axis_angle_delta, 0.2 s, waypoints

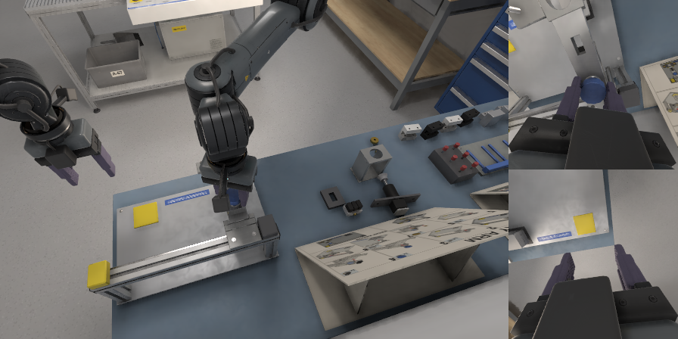R 226 -318 1046, 0 1 -100, 0 -100 -1, 63. L 337 -48 997, 0 0 -100, 50 87 0, 37. Base. Camera 625 -77 1500, -56 15 -82, 28 96 -2

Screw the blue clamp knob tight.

right position: 0.0 0.0 0.0; gripper: 6.4
left position: -0.1 0.0 0.0; rotation: 0.00 0.00 -1.00 16.5; gripper: 2.9
base: 0.0 0.0 0.0
